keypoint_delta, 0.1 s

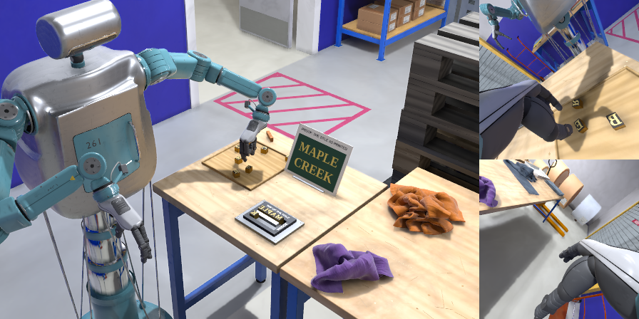R -277 995 1146, 0 100 0, 71 0 -71, 96, tips 15 -12 123, 21 106 124, 4 106 125. L 22 1191 1863, 0 100 0, 53 0 85, 20, tips 15 -22 124, 15 -72 125, 7 -43 74. Base. Camera 1274, -1 54 84, 100 1 0

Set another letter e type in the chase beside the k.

R500500500 L499515508503500506499501498t500501500i500500500m500500500 B500500500
